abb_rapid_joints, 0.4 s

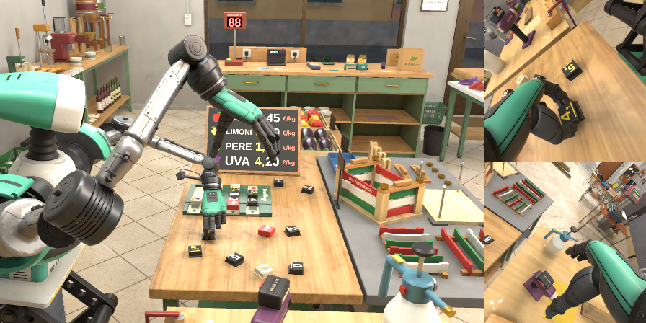R joints 123 35 -66 83 -101 107 -136, 516 -153 462, 0 0 -100, 100 0 0, 96, tips 15 -12 123, 21 106 124, 4 106 125, -13 107 122, -28 104 102. L joints 67 85 -76 104 121 -62 -77, 406 325 18, 1 0 -100, -13 99 0, 36, tips 15 -22 124, 23 -73 125, 7 -74 125, -10 -40 65, -21 -39 59. Torso joints 249. Base. Camera 524 -1048 775, -1 94 -35, 100 2 2
T_ROB_R: MoveAbsJ [122.8,35.5,-65.7,83.4,-101.3,106.5,-135.7], vmax, fine, tool0;
T_ROB_R: g_MoveTo 96.0;
T_ROB_R: Set_thumb [14.9,-12.0,123.1];
T_ROB_R: Set_index [21.1,105.6,124.2];
T_ROB_R: Set_middle [3.9,106.3,125.3];
T_ROB_R: Set_ring [-12.5,106.7,121.6];
T_ROB_R: Set_little [-28.2,104.4,102.2];
T_ROB_L: MoveAbsJ [67.0,84.7,-75.5,103.9,120.8,-62.1,-77.1], vmax, fine, tool0;
T_ROB_L: g_MoveTo 36.2;
T_ROB_L: Set_thumb [15.2,-22.2,124.1];
T_ROB_L: Set_index [23.4,-73.3,125.3];
T_ROB_L: Set_middle [6.6,-73.5,124.9];
T_ROB_L: Set_ring [-10.2,-40.3,65.0];
T_ROB_L: Set_little [-21.3,-39.1,58.8];
Set_torso [248.9];
Set_base [0.0,0.0,0.0];

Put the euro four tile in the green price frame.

T_ROB_L: MoveAbsJ [68.2,85.9,-73.9,104.9,121.4,-64.6,-76.0], vmax, fine, tool0;
T_ROB_L: g_MoveTo 20.3;
T_ROB_L: Set_thumb [16.5,-43.4,119.0];
T_ROB_L: Set_index [22.4,-61.5,123.4];
T_ROB_L: Set_middle [6.1,-62.5,122.0];
T_ROB_L: Set_ring [-10.2,-40.2,60.8];
T_ROB_L: Set_little [-20.3,-40.1,55.1];
Set_base [0.2,-0.2,0.0];
